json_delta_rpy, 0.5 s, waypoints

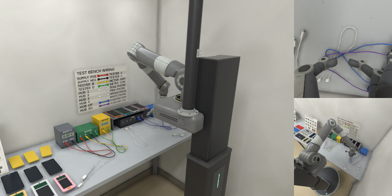R 482 -266 74, 2 -2 -100, 98 19 2, 29, tips 0 -27 158, 30 125 157, 0 25 160, -30 125 157. Base. Camera -559 854 721, 71 -64 -30, -67 -74 1

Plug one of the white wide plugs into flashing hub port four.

{"arm": {"position": {"x": -34.9, "y": -166.9, "z": -21.0}, "rotation": {"roll": 1.0, "pitch": -0.2, "yaw": -19.4}, "thumb": {"thumb_x": 0.0, "thumb_y": -0.1, "thumb_z": -0.2}, "index": {"index_x": 0.0, "index_y": -0.2, "index_z": -0.2}, "middle": {"middle_x": 0.0, "middle_y": -0.3, "middle_z": -0.1}}}
